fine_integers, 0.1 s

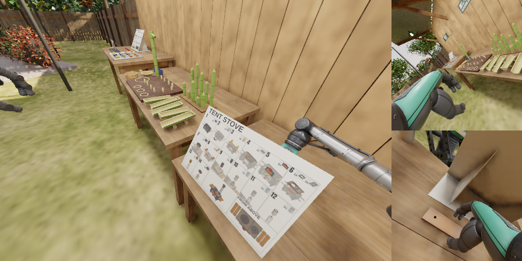R 532 -354 41, -1 0 -100, -51 86 0, 53, tips 15 13 124, 24 81 126, 7 81 125, -10 40 66, -21 39 60. L 558 421 375, 47 0 -88, -88 0 -47, 34, tips 15 -22 124, 24 -72 126, 6 -71 125, -10 -40 66, -21 -39 60. Base. Head -3 23. Camera 206 -5 537, 79 -5 -61, -5 -100 1
53162,-35359,4108,8227,-30219,8,5345,1466,1262,12408,2393,8089,12552,657,8127,12528,-1004,4023,6594,-2118,3856,5952,55849,42053,37511,-19514,19448,-4951,3436,1520,-2202,12437,2363,-7161,12552,579,-7115,12522,-967,-4048,6633,-2128,-3934,5963,0,0,0,-514,4012

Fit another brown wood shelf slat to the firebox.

53182,-35313,2262,8194,-30165,-15,5361,1470,1256,12408,2392,8103,12553,654,8157,12522,-1008,4028,6611,-2108,3874,5864,55837,42056,37527,-19513,19446,-4955,3452,1531,-2210,12439,2361,-7083,12567,577,-7120,12518,-968,-4050,6642,-2110,-3935,5970,1,0,-1,-517,4012
